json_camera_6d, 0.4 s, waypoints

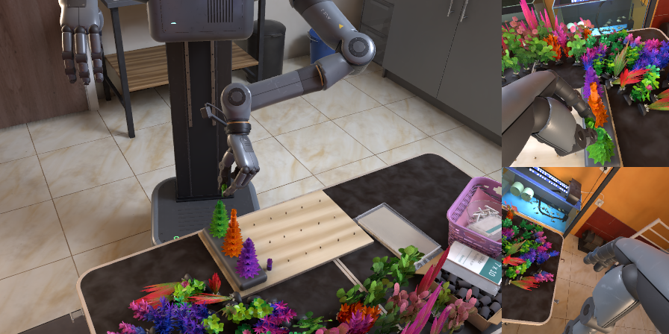R -302 -203 950, -3 80 60, 15 60 -79, 96, tips 17 -13 122, 29 106 123, 6 107 125, -18 107 121. L -59 54 1194, -43 83 35, -68 -55 49, 0, tips 16 -34 123, 24 -56 125, 6 -45 63, -14 -43 56. Camera 929, 3 -80 -60
{"right": {"position": [-0.302, -0.203, 0.950], "rotation": [0.988, -0.069, 0.140, 0.153, 0.595, -0.789], "gripper": 0.096, "thumb": [0.017, -0.013, 0.122], "index": [0.029, 0.106, 0.123], "middle": [0.006, 0.107, 0.125], "ring": [-0.018, 0.107, 0.121]}, "left": {"position": [-0.059, 0.054, 1.194], "rotation": [-0.596, 0.024, -0.803, -0.676, -0.554, 0.486], "gripper": 0.000, "thumb": [0.016, -0.034, 0.123], "index": [0.024, -0.056, 0.125], "middle": [0.006, -0.045, 0.063], "ring": [-0.014, -0.043, 0.056]}}

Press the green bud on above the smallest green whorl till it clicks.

{"right": {"position": [-0.302, -0.202, 0.950], "rotation": [0.988, -0.070, 0.140, 0.153, 0.595, -0.789], "gripper": 0.096, "thumb": [0.017, -0.013, 0.122], "index": [0.029, 0.106, 0.124], "middle": [0.006, 0.107, 0.125], "ring": [-0.018, 0.107, 0.121]}, "left": {"position": [-0.070, 0.064, 1.194], "rotation": [-0.596, 0.024, -0.802, -0.676, -0.554, 0.486], "gripper": 0.000, "thumb": [0.018, -0.042, 0.121], "index": [0.023, -0.049, 0.122], "middle": [0.006, -0.045, 0.063], "ring": [-0.013, -0.043, 0.056]}}
